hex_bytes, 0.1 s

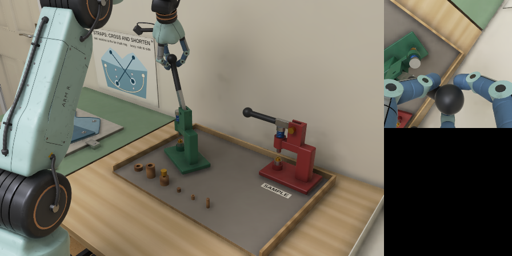R -72 332 1116, 2 95 31, 57 -27 78, 20, tips 0 -19 146, 14 8 145, -17 9 145. Base. Camera 653, -1 45 89, 100 3 0

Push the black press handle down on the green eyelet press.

80A80680E800800800DE98007F280682180E80E800800800800800800
